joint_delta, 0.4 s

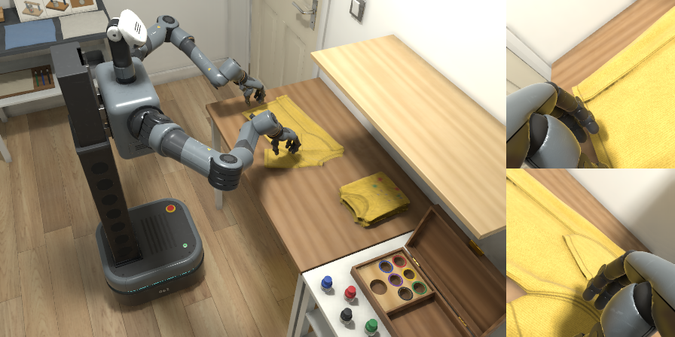R joints 62 82 -77 126 47 -52 67, 565 -204 62, -1 0 -100, 99 15 -1, 40, tips 16 19 124, 26 75 125, 6 75 125, -15 75 121. L joints 69 63 -81 120 40 -73 92, 581 115 61, 1 -1 -100, -99 -14 -1, 34, tips 17 -21 124, 26 -72 124, 6 -72 125, -15 -72 121. Torso joints 511. Base. Camera -90 -1329 1300, 29 63 -72, 92 -40 3

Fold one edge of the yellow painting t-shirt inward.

R467524497549454498536499t500500500i500500500m500500500r500500500 L480504492532471487525501t500500500i500500500m500500500r500500500 B500500500
